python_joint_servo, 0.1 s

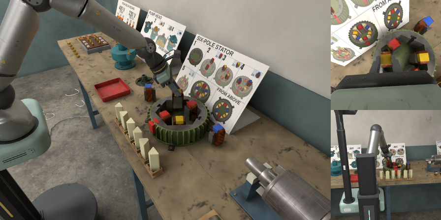R joints 19 33 5 98 -29 21 39, 657 -197 137, 45 -26 -86, -50 -87 0, 30. Torso joints 489. Camera 222 -854 656, 39 68 -62, 86 -52 -3
arm.servo_j([0.325, 0.580, 0.082, 1.713, -0.515, 0.361, 0.689])
arm.gripper.move(0.030)
torso.move(0.489)

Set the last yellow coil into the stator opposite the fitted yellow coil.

arm.servo_j([0.293, 0.610, 0.039, 1.735, -0.534, 0.304, 0.722])
arm.gripper.move(0.000)
